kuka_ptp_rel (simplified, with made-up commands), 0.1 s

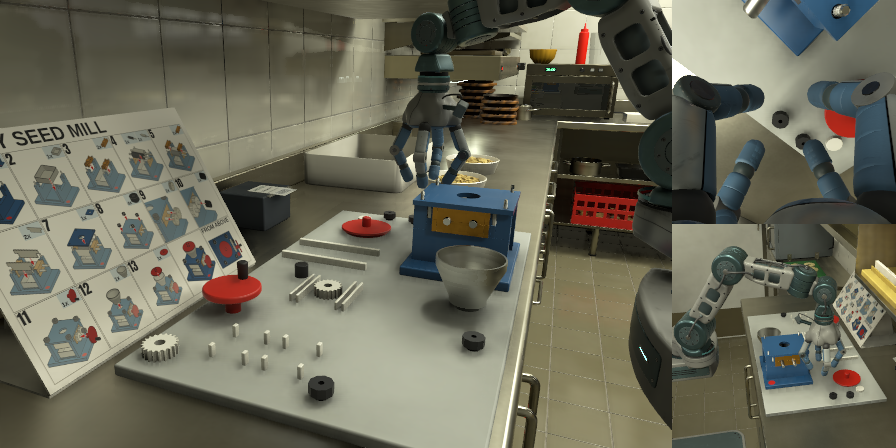R joints 70 -50 25 85 -1 70 -17, 513 -300 981, -1 1 -100, 100 -5 -1, 58, tips 0 -37 158, 41 0 158, 0 40 158, -40 0 158. Torso joints 573. Base. Camera 308 717 1199, 35 -89 -30, -93 -37 1

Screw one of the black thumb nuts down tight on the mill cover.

PTP_REL {A1 -0.30, A2 1.27, A3 2.56, A4 -2.07, A5 -0.16, A6 -0.51, A7 -6.17}
GRIP(44.0)
